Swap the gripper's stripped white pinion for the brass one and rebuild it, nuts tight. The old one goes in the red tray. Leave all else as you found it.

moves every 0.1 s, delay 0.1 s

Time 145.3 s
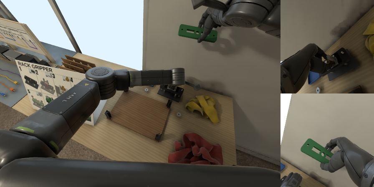C556 R561555360502593536525464590048t516514624i524577625m506577626r490543556l478542551e621533281 L550634356492599508454504411002t515465625i516441626m507455563r490457556l478458550e465575313 E502555

L499499499t500501500i500499500
Lt500502500
Lt500503500i500499500
Lt500503500i499498500
Lt500507500i499495499m500500502r500501501l500501501
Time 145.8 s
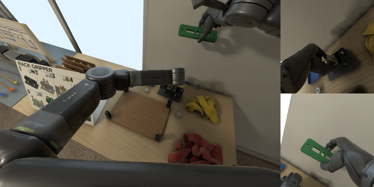C556 R561555360502593536525464590048t516514624i524577625m506577626r490543556l478542551e621533281 L550634356492599508454504411006t515467624i516439626m507455563r490457556l478458550e465575313 E502555

Lt500507500m500499504r500501502l501503503
Lt501507500i500497500m500501505r500502506l500501504
Lm499502507r500501504l501502504
Lm499502506r500502506l501501505
Lt500505501m499501505r500501505l501501504
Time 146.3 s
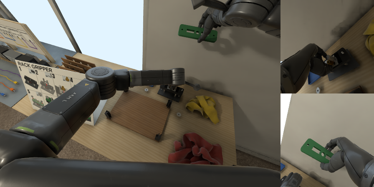C556 R561555360502593536525464590048t516514624i524577625m506577626r490543556l478542551e621533281 L550634356492599508454504411013t515473624i515434626m506457571r490459561l479461556e465575313 E502555

Lm500500502l500500503
Lm500500502
L499498500t500501501r500500501l500500502
L499493500t500498500r500500501
L499487499t500497500
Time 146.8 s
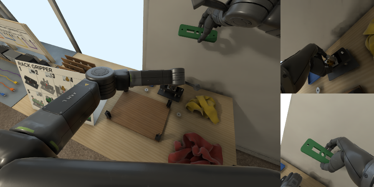C556 R561555360502593536525464590048t516514624i524577625m506577626r490543556l478542551e621533281 L550634356492599508454504411015t515475625i515434626m506457574r490460566l479461560e465575313 E502555

L499479499
L498473499t500501500i500498500
L492468499501500499500t500507500i500492500e490484507
R498501499 L484468500503499497500t500509500i500491500e480484509
R497512498500501500500 L466471501507497495500
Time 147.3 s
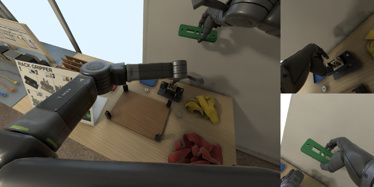C556 R561555360502593536526464590048t516514624i524577625m506577626r490543556l478542551e621533281 L547621356493599510454506411021t515478625i515428626m506457574r490460566l479461560e460569316 E502555

R495526496501503501500 L451477501511496493500
R493541494501504502500 L441479502513496492500
R492550494500504502500 L440480502512496492500e436499498
R493555494498505502500 L440480503510496493500e439495494
R494554494496505502500 L442479503507496494500
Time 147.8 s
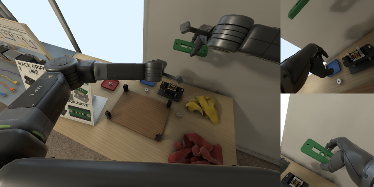C556 R559576358501593536532465588048t516514624i524577625m506577626r490543556l478542551e621542283 L521610358505595530463529412026t515482625i515425626m506457574r490460566l479461560e430567317 E502555

R494554495493505502500e494518510 L442479504506496495500
R493554495492505502500e491517512 L442480504505496496500
R492553496489505503500e488515514 L442480504503496497500
R492553496486505503500 L443480504500496498500
R493551497484505502500 L443478504499496499500e453482474
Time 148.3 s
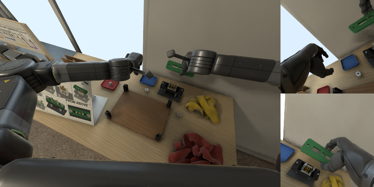C556 R555604356499598520541482589048t516514624i524577625m506577626r490543556l478542551e616551289 L492599361509593537471538412026t515482625i515425626m506457574r490460566l479461560e402563307 E502555

R494549497484505502500 L446480504499497500500e459482473
R496540497489503501500 L456483503499497500500e467485476
R498530498494502501500 L467487502499497500500
R500515498 L483493500
hold
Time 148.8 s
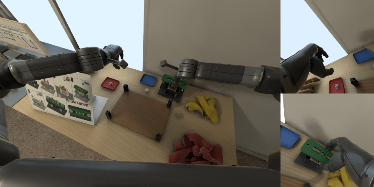C556 R554623355498600503546498589048t516514624i524577625m506577626r490543556l478542551e612558294 L473593363508593536476536410026t515482625i515425626m506457574r490460566l479461560e388557296 E502555

hold
hold
hold
hold
R500500499500500499500
R501502499501500498500
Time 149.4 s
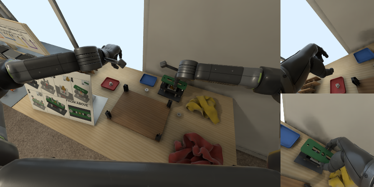C556 R554623355498600503546498589048t516514624i524577625m506577626r490543556l478542551e611558294 L472593363508593535476536410026t515482625i515425626m506457574r490460566l479461560e388557297 E502555

R501502499501500498500
hold
hold
R500500498
R500501498
R500502498
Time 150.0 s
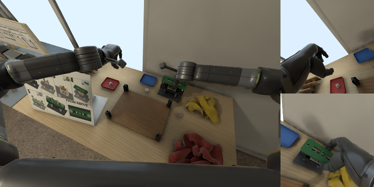C556 R554625354500600504546497589048t516514624i524577625m506577626r490543556l478542551e611559294 L473593363508593536476536410026t515482625i515425626m506457574r490460566l479461560e388557297 E502555

R500503499
hold
hold
hold
R500505499
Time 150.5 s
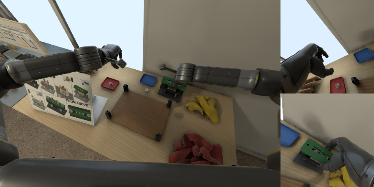C556 R554626354500600504546497589048t516514624i524577625m506577626r490543556l478542551e611560294 L473593363508593535476536410026t515482625i515425626m506457574r490460566l479461560e388557297 E502555

R500511500499500500500
R500514499
R500511499500499500500
R500507499
R500505499
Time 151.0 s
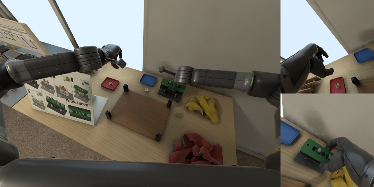C556 R554631354500600503546497589048t516514624i524577625m506577626r490543556l478542551e610563294 L473593363508593535476536410026t515482625i515425626m506457574r490460566l479461560e388557296 E502555

hold
hold
hold
R500499499
R500498499499500499500
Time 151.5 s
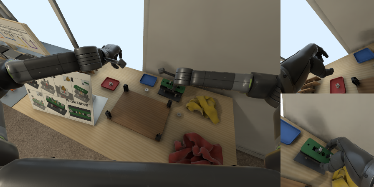C556 R554632355500600503546497589048t516514624i524577625m506577626r490543556l478542551e610563294 L472593363508593536476536410026t515482625i515425626m506457574r490460566l479461560e388557297 E502555

R500498499499501497500
R499498499499501495500
R499499499
R499501499
hold
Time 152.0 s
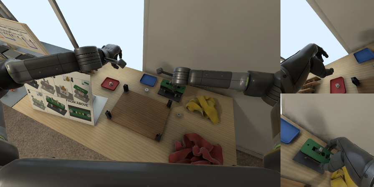C556 R554632354505600502546496589048t516514624i524577625m506577626r490543556l478542551e608563296 L473593363508593535476536410026t515482625i515425626m506457574r490460566l479461560e388557297 E502555

L500498499
hold
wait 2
R500497499
R501496499
R501496499501500502500
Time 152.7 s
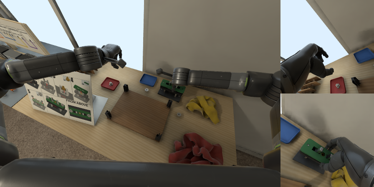C556 R554632354505600502546496589048t516514624i524577625m506577626r490543556l478542551e608563296 L472592363508593536476536410026t515482625i515425626m506457574r490460566l479461560e388557297 E502555

R501497499501499504500
R501500499501499503500
R501502499
hold
hold
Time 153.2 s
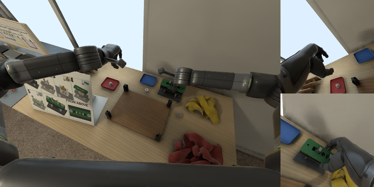C556 R554632354501600503545497589048t516514624i524577625m506577626r490543556l478542551e610563294 L472592363508593536476536410026t515482625i515425626m506457574r490460566l479461560e388557297 E502555

hold
R500502499
R499506499501501500500e498501502
R499509499
R500507500
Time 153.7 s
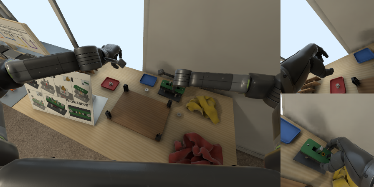C556 R554635354502600504546496589048t516514624i524577625m506577626r490543556l478542551e609564295 L472592363508593535476536410026t515482625i515425626m506457574r490460566l479461560e388557297 E502555

R500504499
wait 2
Rt500508499i499496499m500496499
Rt500499500i500499500m500499500
R500499499i500501500m500501500
Rt500499500i500502500m500502500
Rt500499500i500502500m500503500
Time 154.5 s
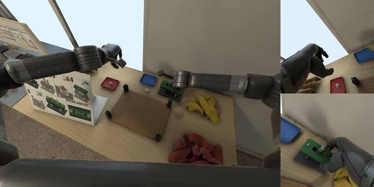C556 R554636354502600504546496589052t515512624i524579625m506579626r490543556l478542551e609564295 L472592363508593535476536410026t515482625i515425626m506457574r490460566l479461560e388557297 E502555

Rt500498500i500503500m500503500
Rt500493500i500507500m500507500r500499504l501498502
R500499499t500495500l500499503
Rr500498507l501498506
Rl500499504
Rr500500503
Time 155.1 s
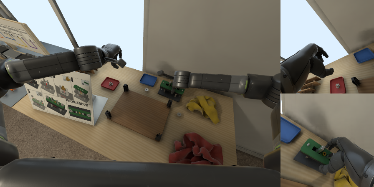C556 R554636354502600504546496589065t515507624i524586625m507586626r490541561l479540555e609564295 L472592363508593535476536410026t515482625i515425626m506457574r490460566l479461560e388557297 E502555

Rr500500502l500500502
Rr500500502
Rt500501500
R500492499r500500502l500500501
R500480499r500499501
R500469499
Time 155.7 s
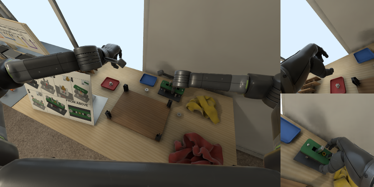C556 R554633354501600504546496589064t515507624i524586625m507586626r490541566l478540559e609563294 L472592363508593535476536410026t515482625i515425626m506457574r490460566l479461560e388557296 E502555

R500464500l501500501e505482499
R490470500502496500500t500507500i500494500m500494499l501499501e501485502
R472482502507488500500t500512500i500488500m500488499e493494507
R455494504511480500500t500512500i500488500m500488500e486504511
R446500505512476500500t500503500i500499500m500499500e481507514
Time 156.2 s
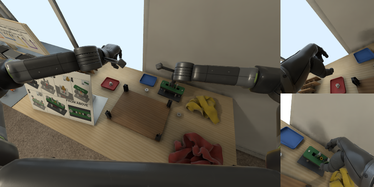C556 R545621356500599512533488594045t515517624i524576625m506576625r490540566l479539560e608559297 L472592363508593535476536410026t515482625i515425626m506457574r490460566l479461560e388557297 E502555

R444508506508475500500t500507500i499498500m500498500r500501498l500501498e477508516
R447518506501474498500t500502500i500498500m500498500r500501500l500501500e474508517
R453529507494474497500t500502500i500497500m500497500e473508516
R459537507489475496500t500506499i500494499m500494499r500500499l500500499e470507516
R466536507489478497500t500501500i500499500m500499500r500500501l500499500e471506514
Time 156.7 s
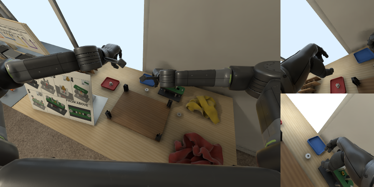C556 R519632360498599510489490599037t515521624i524573625m506573625r490541565l479540559e595562305 L472592363508593536476536410026t515482625i515425626m506457574r490460566l479461560e388557297 E502555

R473529505491483497500t500506499i500497500m500497499r500500499l500500499
R484518502494489498500t500497501i500502501m500502501r500500501l500500501
R493508500
hold
R501499499500500501500
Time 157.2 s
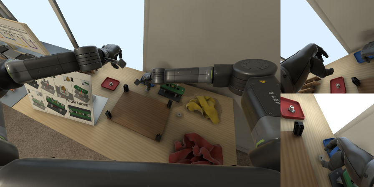C556 R511641361501600500472500596037t515521625i524573626m507573626r490540566l478539559e587564308 L473592363508593535476536410026t515482625i515425626m506457574r490460566l479461560e388557296 E502555

L501499499
hold
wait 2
R502499499
hold
hold
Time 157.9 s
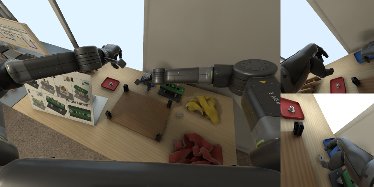C556 R512641361500600500472500596037t515521625i524573626m507573626r490540566l478539559e587564308 L472593363508593535476536410026t515482625i515425626m506457574r490460566l479461560e388557296 E502555

R501499499
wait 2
R500510498
R500520498
R500524498
R500519499
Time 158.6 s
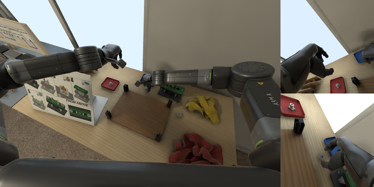C556 R512647360500600500472500596037t515521625i524573626m507573626r490540566l478539559e586568308 L473593363508593536476536410026t515482625i515425626m506457574r490460566l479461560e388557296 E502555

R500511499
R501503499
hold
Rt500504500i500496500m500497500
Rt500506500i500494500m500494500
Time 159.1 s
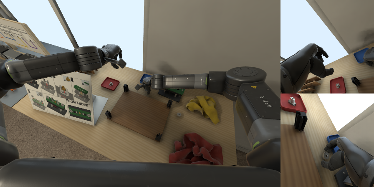C556 R512651360500600500472500596036t515521625i524573626m507573626r490540566l478539559e586571307 L473593363508593536476536410026t515482625i515425626m506457574r490460566l479461560e388557296 E502555

Rt500506500i500494500
Rt500506500i500494500m500494500
Rt500505500i500494500m500494500
Rt499505500i500494500m500494500
Rt499500500i500498500m500494500
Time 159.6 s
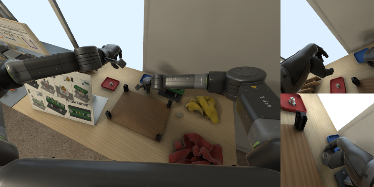C556 R512651360500600500472500596020t515529625i524564626m507564626r490540566l478539559e586571307 L473593363508593535476536410026t515482625i515425626m506457574r490460566l479461560e388557296 E502555

Rt500505499i500497499m500498499
Rt501510497i499496498m500497498r500500498l500500498
Rt501511497r500500497l501500497
R500498499t501511497i499495499m500495498
R500490499i499494499r500500497l501501498e501492502
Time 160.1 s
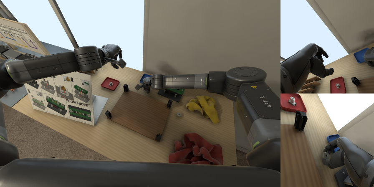C556 R512651360500600500472500596019t515530624i524564626m507564626r490540563l479539557e586571307 L472593363508593535476536410026t515482625i515425626m506457574r490460566l479461560e388557296 E502555

R500481499r500500497l500500498e502486503
R501477500l500500498
R501480499r500500497l500500498
R501487499t501510497i499494498l500501498
Rt501511497m499494498r500501497l500501498
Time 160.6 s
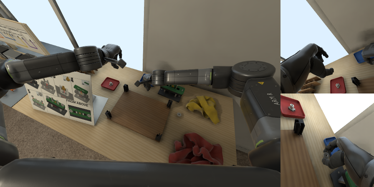C556 R512642360500600500472500596018t515530624i524563626m507564626r491540559l479540554e587565308 L473592363508593536476536410026t515482625i515425626m506457574r490460566l479461560e388557296 E502555

Ri499493498l500501498
R500499500l500501498
Rr499501498
R504492500500498500500t501512497
R512479500500494500500r499501499
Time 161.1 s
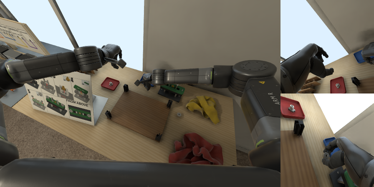C556 R512642360500600500471500596018t515530624i524562626m506563626r490542556l478542551e588564308 L472593363508593535476536410026t515482625i515425626m506457574r490460566l479461560e388557296 E502555

R522465501500489500500r500501499
R530458501500485500500t502513496e530464489
R539461503500483500500
R548475504500482500500m500494498r500501500
R547491503500484500500
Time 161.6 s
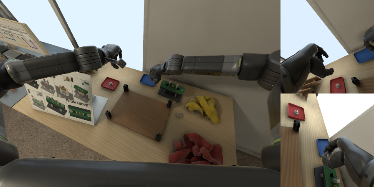C556 R528625362501600500448500585017t516531624i524563626m506563626r490543556l478542551e603550301 L472592363508593536476536410026t515482625i515425626m506457574r490460566l479461560e388557296 E502555

R536502503500489501500
R519506501499494500500
R507504500t500512497i498493498
hold
R500499499
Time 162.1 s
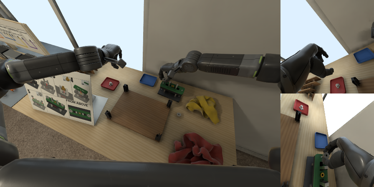C556 R538627363500600500439500579018t516530624i524563626m506563626r490543556l478542551e608549297 L472593363508593535476536410026t515482625i515425626m506457574r490460566l479461560e388557296 E502555

hold
hold
R500503499
R499506498
R499507498
R500504499501500500500
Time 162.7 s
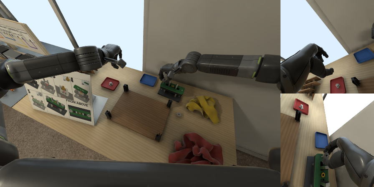C556 R538629363500600499439501579018t516530624i523563626m506563626r490543556l478542551e608550297 L472592363508593536476536410026t515482625i515425626m506457574r490460566l479461560e388557296 E502555

R500502499
R500502499
hold
hold
hold
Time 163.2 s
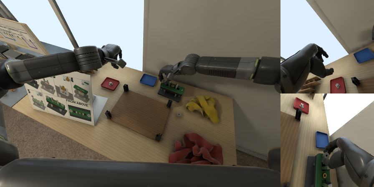C556 R537630363500600500439500579018t516530624i523563626m506563626r490543556l478542551e608551297 L472592363508593536476536410026t515482625i515425626m506457574r490460566l479461560e388557296 E502555

hold
hold
R501499499500503500500
R501499499500514500500
R501499499500528500500
R501499499500537500500
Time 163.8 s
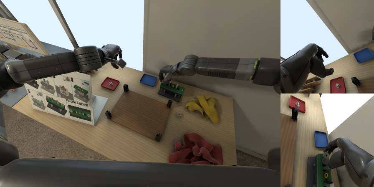C556 R538630363500600500455500589017t516531624i524563626m506563626r490543556l478542551e608553297 L472592363508593535476536410026t515482625i515425626m506457574r490460566l479461560e388557296 E502555

R500499500500545500500
R500499500500552500500e476514516
R500499500501555500500
R501499500500556500500e461512522
R501499499500556500500
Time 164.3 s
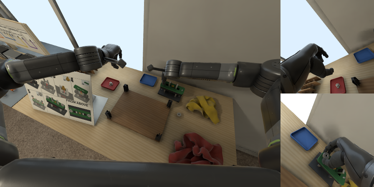C556 R537630363499600500539500592018t515530625i523562626m506563626r490543556l478542551e596561304 L472592363508593535476536410026t515482625i515425626m506457574r490460566l479461560e388557297 E502555

R501499499500557499500t500509497i499495498m500496498
R501499499500556499500t500503499i500498499m500499499e453513516
R500499499499548500500t501500500i500501500m500501500
R500499498499512500500t501499500i500502500m500502500
R501499498500472500500t501499500i500503500m500502500
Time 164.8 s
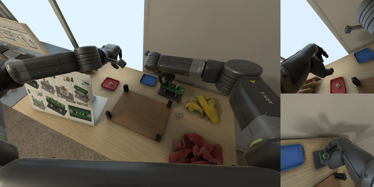C556 R538631363500600500592500539021t515528625i524564626m506565626r490543556l478542551e579567310 L473593363508593535476536410026t515482625i515425626m506457574r490460566l479461560e388557296 E502555

R502498498500449500500t500498500i500502500m500502500e540485489
R502498498500444500500t500497500i500503500m500503500
R501499499500444500500t500497500e542485482
R500499499500444500500
R500499499500443500500t500500499i500501500r500500503l500499503e536487479
